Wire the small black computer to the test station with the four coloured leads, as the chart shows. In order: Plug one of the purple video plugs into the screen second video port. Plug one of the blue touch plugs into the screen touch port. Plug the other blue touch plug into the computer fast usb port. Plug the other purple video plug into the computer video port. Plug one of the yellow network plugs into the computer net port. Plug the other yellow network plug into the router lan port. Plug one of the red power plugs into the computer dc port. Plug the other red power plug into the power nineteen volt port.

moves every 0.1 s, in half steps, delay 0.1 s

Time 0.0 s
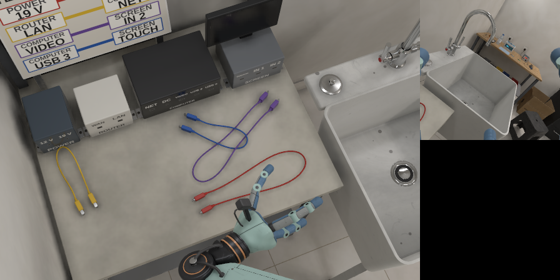C569 R546773326577507563563498423142t500418647i571541647m429541647e570732256

hold
B502502499
B506506498
B511511496
B517517493
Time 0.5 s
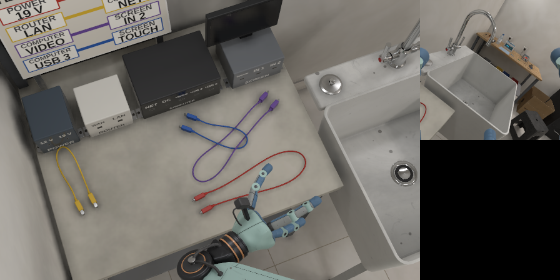C569 R545773326578507563563498422142t500418647i571541647m429541647e569732256

B522522491
B526526489
B530530488
B533532487
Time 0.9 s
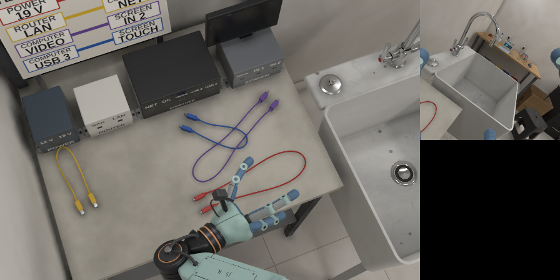C569 R533773330579507560561498421142t500418647i571541647m429541647e557732259

B535534486
B536535485
B536535485
B536535486
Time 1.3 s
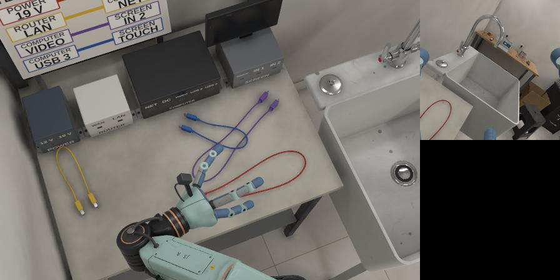C569 R516773337582507557557498418142t500418647i571541647m429541647e537732265

B533532487
B530530488
B527526489
B523523491
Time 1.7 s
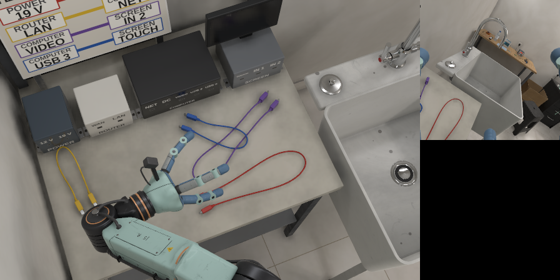C569 R500773344584507554554498416142t500418647i571541647m429541647e518732271

B518518493
B512512495
B507507497
hold
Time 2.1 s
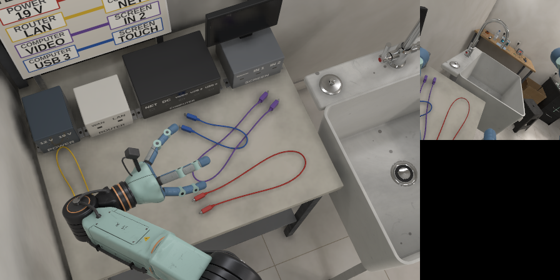C569 R492773347585507552552497415142t500418647i571541647m429541647e508732275

hold
hold
hold
hold
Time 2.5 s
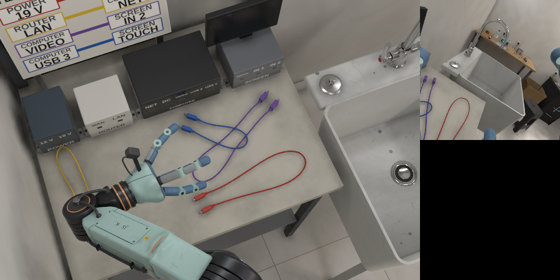C569 R492773347585507552552498415142t500418647i571541647m429541647e507732275

R506526502501504514500t500504500i496498500m504498500
R514550503502508526500t500512500i490494500m510494500
R514558501502510532500i490494500m510494500
R512558499503510534500t500510499i491495499m509495499
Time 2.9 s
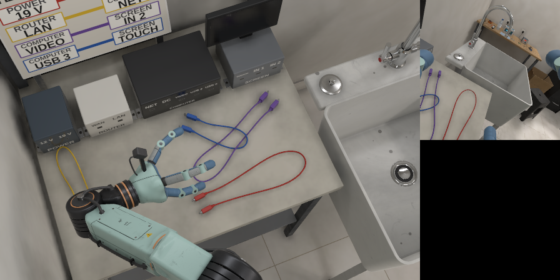C569 R494780347586517549549505413132t500426647i564537647m436537647e507732275

R512558497503514534500t500507500i491495500m509495500
R510560493505516536500t500506500i490495500m510495500
R505560492505518536500t500505500i490494500m510494500
R503560490505520538500t500506500i490494500m510494500
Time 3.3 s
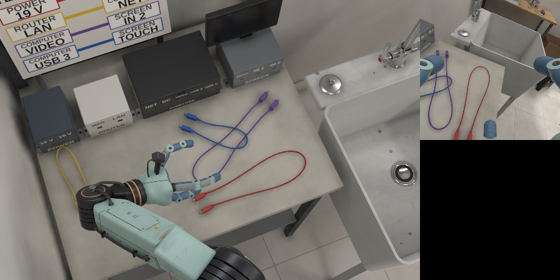C569 R496794346583537541536520409108t500435647i553531647m447531647e508732277

R499560486507524538500t500507500i490494500m510494500
R497562484507528540500t500508500i490494500m510494500
R495560482507530540500t500508500i490494500m510494500
R490560479509534541500t500509500i490494500m510494500
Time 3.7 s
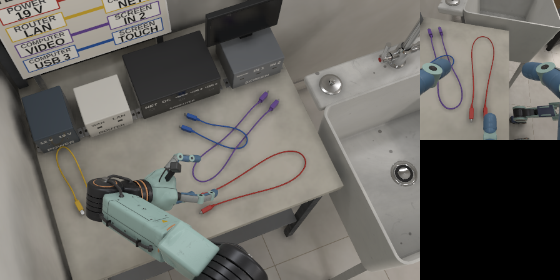C569 R496808343576558528511532406085t500444647i541524647m459524647e509732278

R484558477509538541500t500509500i489494500m511494500
R478556478509542541500t500509500i489494500m511494500
R474554480509546541500t500512500i489494500m511494500
R468552478509552543500t500512500i489494500m511494500
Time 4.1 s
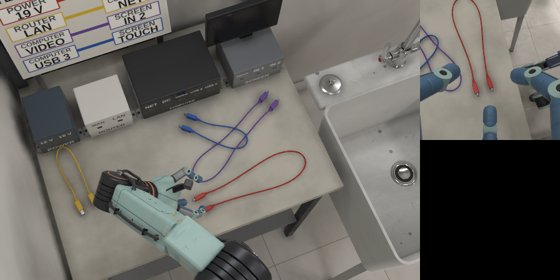C569 R490823337560580511467537413055t500457647i527516647m473516647e511732280

R462548479509558543500t500512500i493496500m507496500
R459542483509560541500t500512500i495497500m505497500
R453536488509566541500t500512500i496498500m504498500
R449530492507570542500t500504499i494497498m506497498
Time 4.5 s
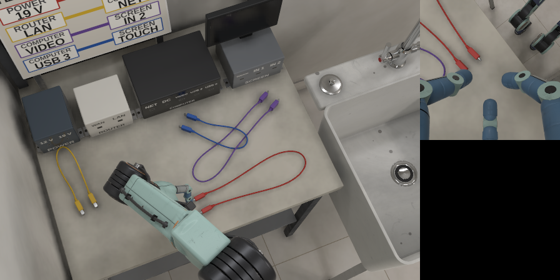C569 R482832333538593498428528436035t500470647i520512647m480512647e512732281

R446526498505576540500t500514494i479488489m521488489
R444520504503578538500t500505498i494496497m506496497
R443512514503582538500t500517494i483490490m517490490
R444504522501586538500t500497503i511506505m489506505
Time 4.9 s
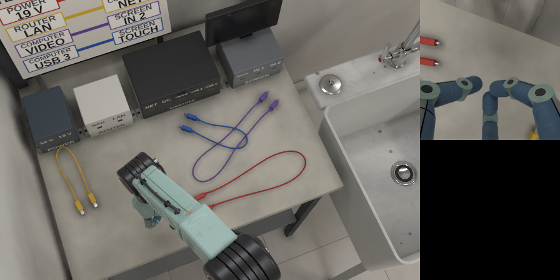C569 R469837333506599490401504489008t500481643i508505642m492505642e514732282

R448498532497590536500t500496503
R451492542495592537500
R458486551493592537500
R466482559491594537500
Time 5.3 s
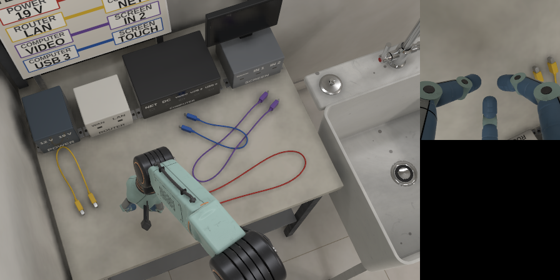C569 R455836343469595497424478562024t500479646i517510646m483510646e518732284

R477480566487594535500
R485476573485594537500
R498474580485596537500
R510472581485594537500
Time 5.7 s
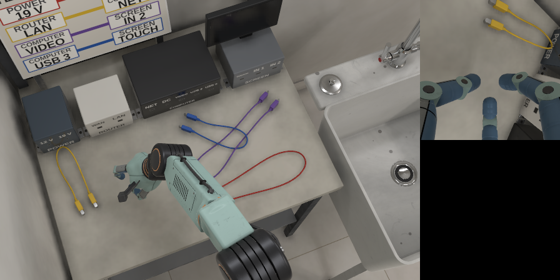C569 R451831357451586514481474595026t500479646i518510646m482510646e519731285

R522472583483592537500
R532474584481592538500
R542476579483588537500
R554478576483588539500
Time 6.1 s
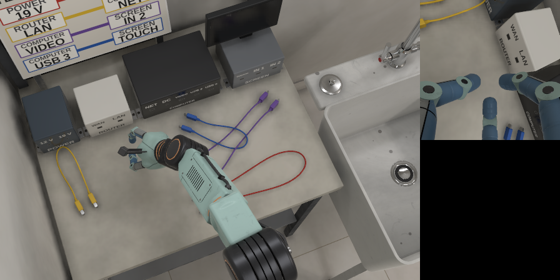C569 R457825376447575539552493585026t500479646i518510646m482510646e522731285

R563482569483586539500
R569486563485582537500
R575488559485580537500
R578490550487578537500
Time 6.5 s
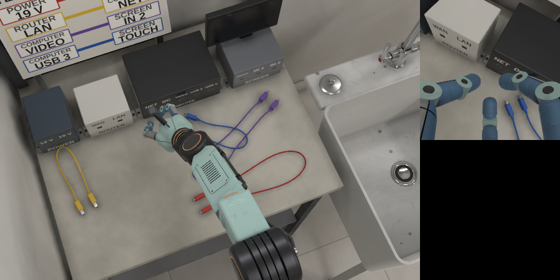C569 R471821391458568560590523537026t500479646i518510646m482510646e524731286

R581492542489576537500
R583496534489572535500
R582500528490570533500
R582502522490568533500
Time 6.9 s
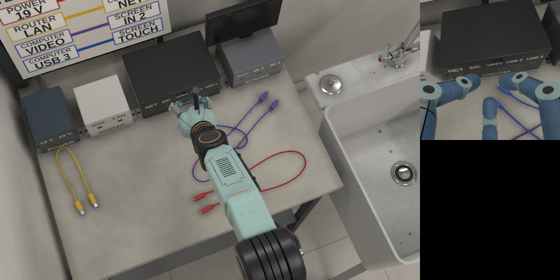C569 R490820400477565573585550483026t500479646i518510646m482510646e526730286

R581504514492566533500
R581506508494564531500
R576508500494560529500
R568510497494554527500
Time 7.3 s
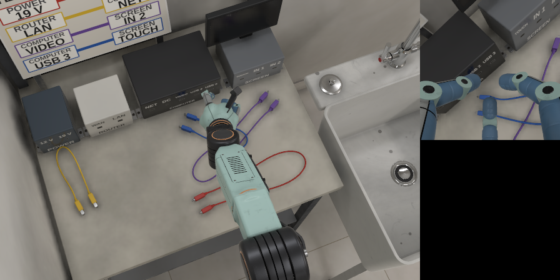C569 R508821403497566575552565445026t500479646i518510646m482510646e528730286

R542506497497534516500
hold
hold
hold
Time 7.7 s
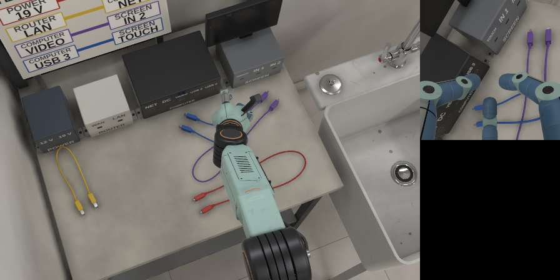C569 R516822402505567574532569435026t500479646i518510646m482510646e529730286

R528506496499524510500
R557512490498548522500
R567514483496554526500
R563514479496552524500
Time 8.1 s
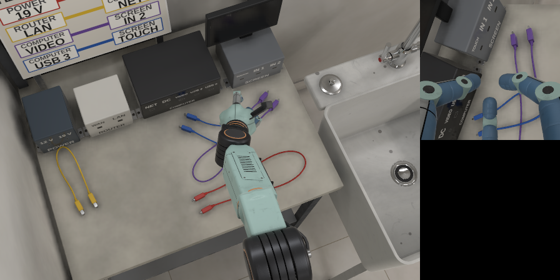C569 R524824400514569571509570429026t500479646i518510646m482510646e529730286

R558514476498554522500
R552514476498550520500
R531508484499530512500
R512502495498512504500
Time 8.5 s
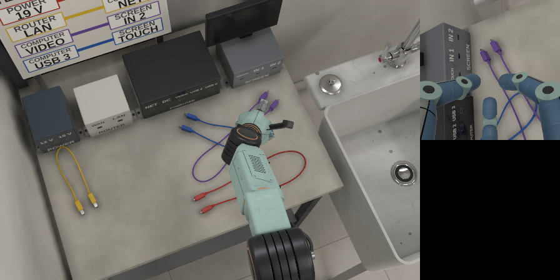C569 R536827395527574562472567432026t500479646i518510646m482510646e530730286

R502500500
hold
R498504502
R495514514504504498500
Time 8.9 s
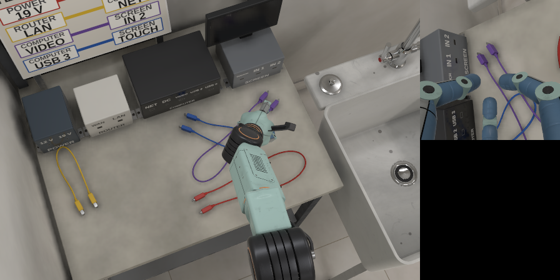C569 R537827395528574561469567432026t500479646i518510646m482510646e531730287

R492528529508510495500
R489544545512514495500
R486554555514516493500
R487558561516518493500
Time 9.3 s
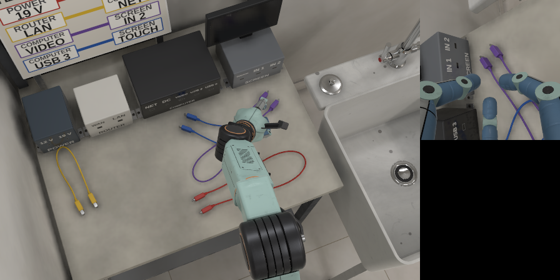C569 R535834402535570562466571439026t500479646i518510646m482510646e528735294

R485558561515520491500
R488552551513518491500
R489542541510512493500
R494522523506506498500
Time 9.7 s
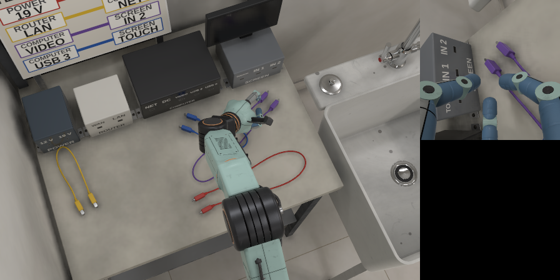C569 R533846414548562563463579451026t500479646i518510646m482510646e521750309

R498508506
hold
hold
R513510517500502500500
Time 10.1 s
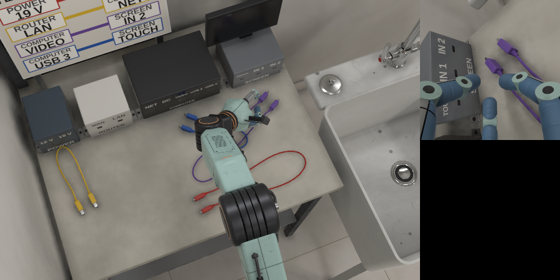C569 R533848416549560563463580453026t500479646i518510646m482510646e520754312

R526522532500504500500
R533530540500504500500
R531532538
R520536527500502500500
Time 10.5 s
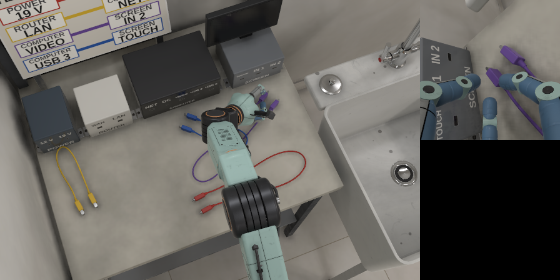C569 R538853423551560562462580453026t500479646i518510646m482510646e521759317

R511536513
R504522506
hold
Ri500501501
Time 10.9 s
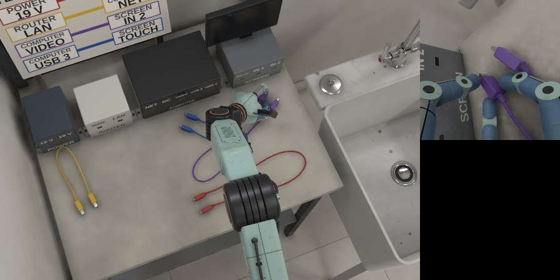C569 R541858426551560561461580454025t500479646i518510646m482510646e522765321

R500502500m500501501
hold
hold
Rm499502501
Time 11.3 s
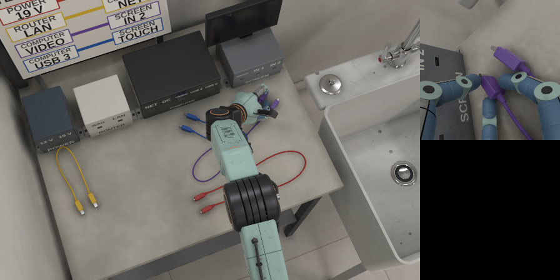C569 R541858426551560561461580454025t500479646i518510647m482510646e522765321

R500500500t500504500i495498500m504498500
R502498502
Rt500504501m505498500
R500500500t500504501i495497500m505498500
Rt500505500i495497500m505498500
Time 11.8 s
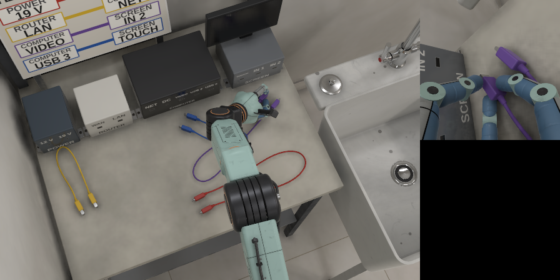C569 R541858426551560561461580453017t500483647i514508647m486508647e522765321

Rt500506500i497498500m503499500
Rt500506499i500500499m500500499
Rt500503498i494497497m506497497
Rt500506496i488494494m511494494
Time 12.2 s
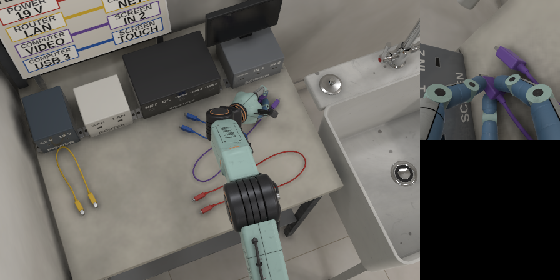C569 R541858426551560561461580454012t500487648i513507648m487507648e522765321

Rt500510494i483491491m516491491
R498496498
R498492498
R500486500t500508496m516494492
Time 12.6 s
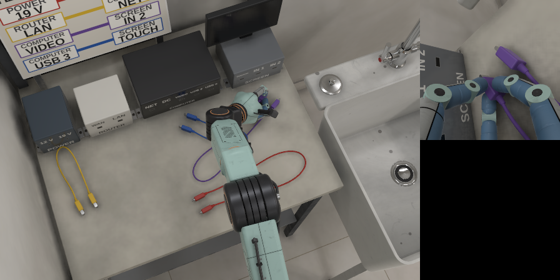C569 R541858426551560561461580454008t500489645i511505647m488505646e522765321

R502480500i485494491m516494491
R500474500
R500468500
R500474500
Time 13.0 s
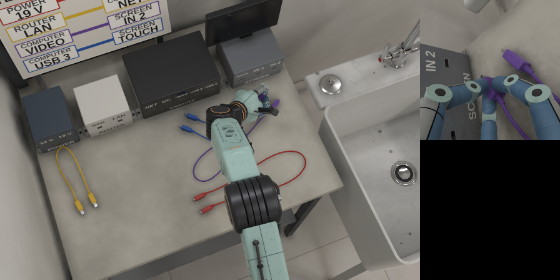C569 R541854425551560561461580454007t500490645i511505647m488506647e522763320

R500488500
hold
R500500502
Rt500506497i484495491m517494491
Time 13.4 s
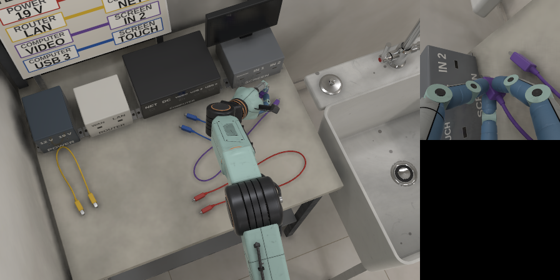C569 R541850425551560561461580453007t500490645i511505647m488506647e523761318

R502488500498496496500
R504468498493490488500
R510458495486482479500m516495491
R514462495480472469500
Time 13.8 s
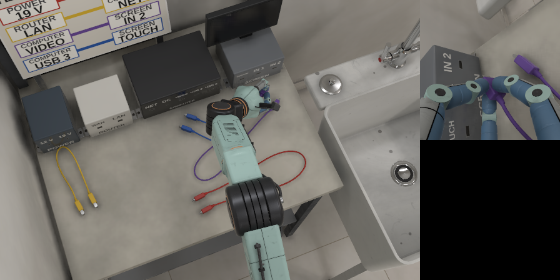C569 R541847425551560562466580450007t500490645i511505647m488506647e523759317

R516474497477464462500
R516482499477462458500
R516490501481464457500
R514496503485464457500
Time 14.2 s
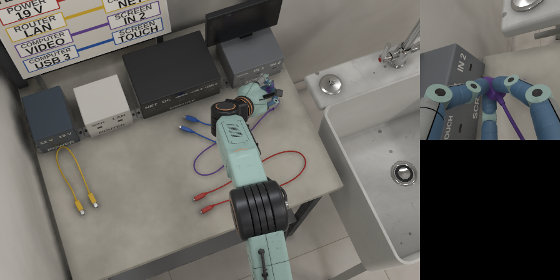C569 R544841425551556565502575433007t500490645i511505647m488506647e525755315

R512500503488462453500
R512502503490462453500
R512502503494462452500t500505498i483495491m517496491
R514502505498462452500
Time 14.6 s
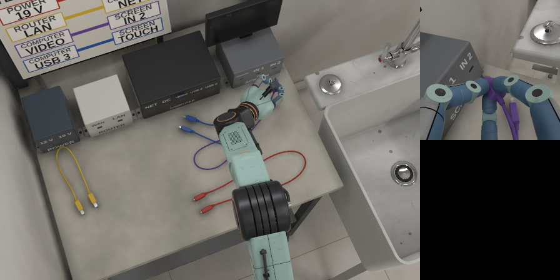C569 R547840425550546574545559433007t500490645i511505647m488506647e526754314

R516504505501462454500
R516508503505462454500
R516514503508462453500
R514522503510460453500
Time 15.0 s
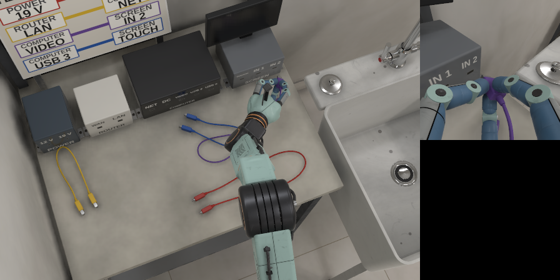C569 R551841427541530586579536451007t500490645i511506647m488506647e529756316

R513530507512460453500t500508496i485492491m515492491
R509538513517462457500
R502538524516470467500
R493532537511482481500
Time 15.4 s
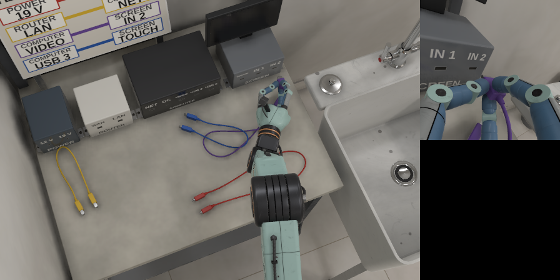C569 R553847429519509598598505481007t500490645i511505647m488505647e537768325

R490522533505492492500
R495510516502496496500
hold
R500498500
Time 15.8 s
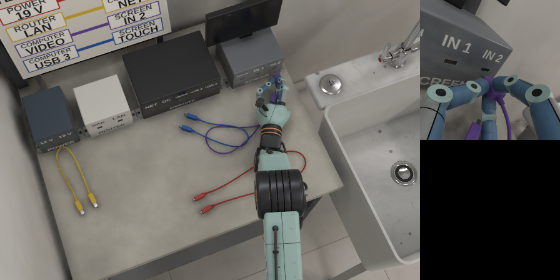C569 R551851434513504599599499487007t500490645i511505647m488505647e538774328

hold
hold
hold
hold
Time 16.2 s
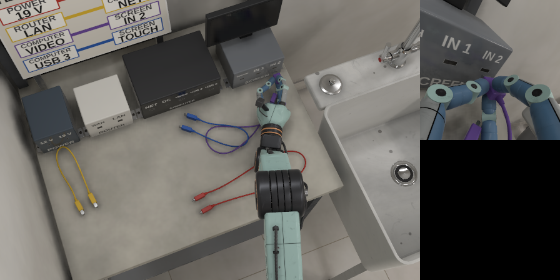C569 R551851434513504599599499487007t500490645i511505647m488505647e538773328

R502498506t500509495i483491490m517492490
R503498512500500498500m518491490
R501500512t500510495
R497500510i482491489
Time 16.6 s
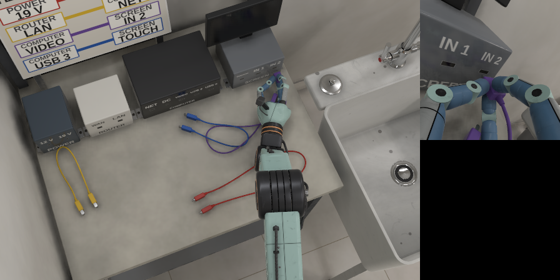C569 R552850436513504599599498487007t500490645i511505647m488505647e538774328

R497500508
R497500508
R495500508500504500500
R495500508
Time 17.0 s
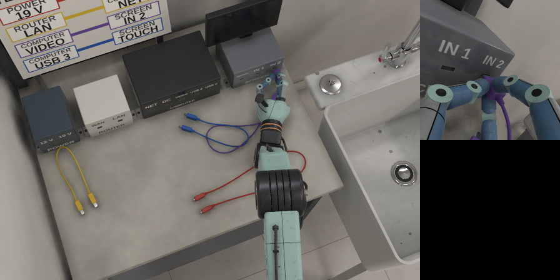C569 R551850438513504599599498487007t500491645i511505647m488505647e538775329

R499500510500494500500
R503500512500486500500
R501500512500494500500
R497500512500504500500
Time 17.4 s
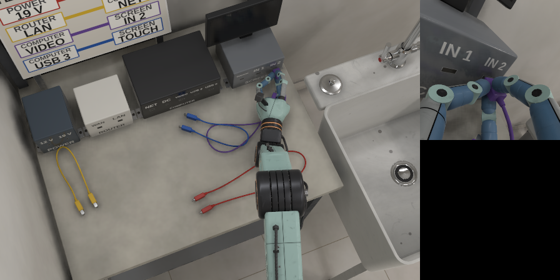C569 R551850439510504599599498490006t500492645i510505646m488505647e539775329

hold
R497498510500502500500
hold
hold
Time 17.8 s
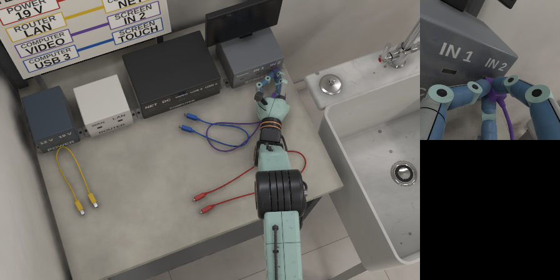C569 R551850439513504599599498487006t500492644i510505646m488505647e538776329

hold
R499500512t500510495i481489488m520490488
R497500514t500511494i479489486m522489486
R497500514
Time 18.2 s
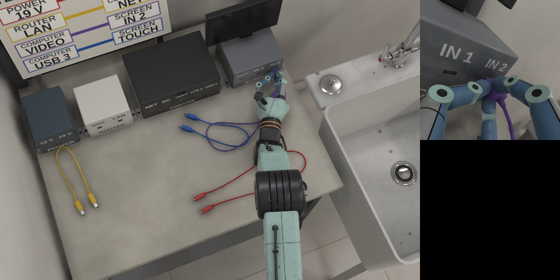C569 R550850439513504599599498487005t500492644i510505646m488505647e538776329

R497502516i479488486
hold
R499500518
R499498518
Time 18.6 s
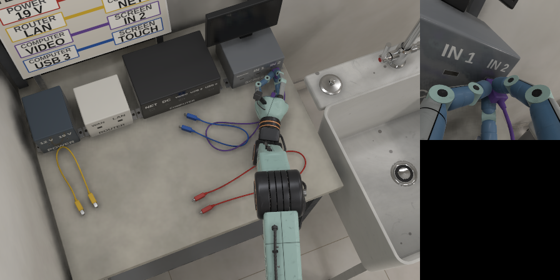C569 R550851440513504599599498487004t500494643i510505646m488505647e537776329

R499498516
R499498514
hold
R501500512
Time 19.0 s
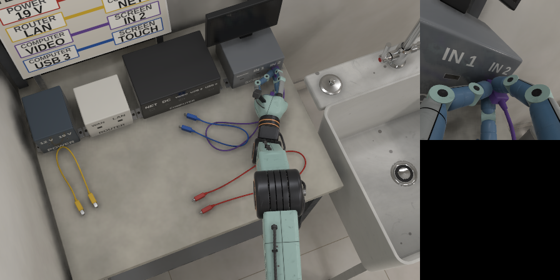C569 R549851441513504599599498487004t500494643i510505646m488504646e537777329

hold
hold
R494498506496500498500t500504498i489494494m512495494
R490498503490500497500t500501500i499500500m501500500
Rt500498500i502501500m498501500
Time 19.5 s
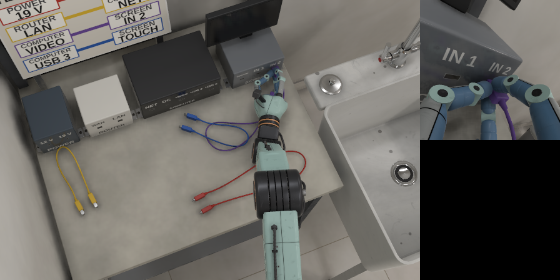C569 R549851441513506599599498487004t500495643i510505646m488505647e537776329

Rt500495501i503501500m497501500
Rt500492502i505503500m497502499
R498500498498500498500t500491502i505503499m497503499
R497498490496500496500t500491503i503503500m498503500
